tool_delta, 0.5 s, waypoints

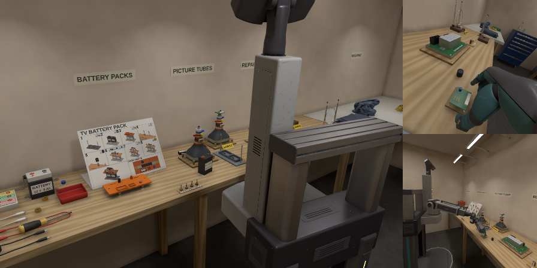R 384 751 1689, -20 94 28, 81 0 59, 47, tips 15 3 122, 16 94 121, 6 37 87, -9 31 78, -19 32 70. Base. Camera 1603, 1 35 94, 100 -2 0

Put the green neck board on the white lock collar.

R501508529500500500492t500505500i500493501m500499500r500500500l501500500
